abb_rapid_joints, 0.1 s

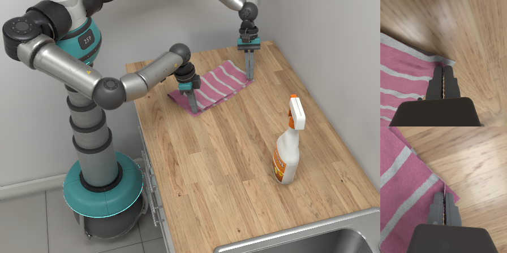R joints 73 4 -89 86 62 -83 62, 416 105 21, 21 8 -98, 34 -94 0, 2. L joints 93 58 -121 63 130 -51 98, 508 360 24, 28 -33 -90, 91 38 14, 2. Torso joints 308. Camera 914 -816 1043, -34 60 -73, 87 49 1
T_ROB_R: MoveAbsJ [73.5,4.5,-88.6,85.7,62.4,-82.6,62.0], vmax, fine, tool0;
T_ROB_R: g_MoveTo 1.9;
T_ROB_L: MoveAbsJ [92.6,58.0,-120.5,62.8,130.0,-50.9,98.5], vmax, fine, tool0;
T_ROB_L: g_MoveTo 1.7;
Set_torso [307.8];

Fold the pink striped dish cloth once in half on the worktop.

T_ROB_R: MoveAbsJ [73.6,5.1,-88.4,85.8,62.8,-82.8,61.4], vmax, fine, tool0;
T_ROB_R: g_MoveTo 0.0;
T_ROB_L: g_MoveTo 0.0;
